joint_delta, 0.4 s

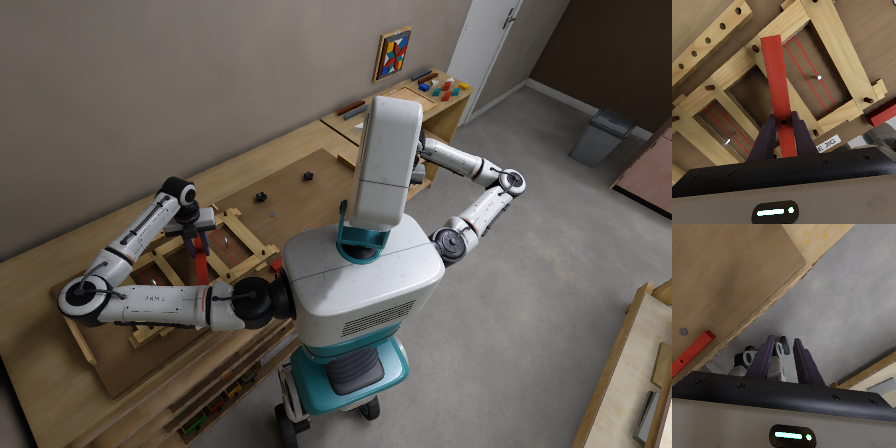R joints 107 70 -90 122 -76 101 -101, 359 -300 156, 0 0 -100, -43 -90 0, 35. L joints 100 76 -91 119 96 -95 39, 377 345 104, 0 -1 -100, -7 -100 1, 27. Torso joints 371. Base. Camera -300 267 984, 57 -31 -76, -36 -93 11

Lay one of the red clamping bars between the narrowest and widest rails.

R500500500500499500500500 L486649523450475469508473 B500500500
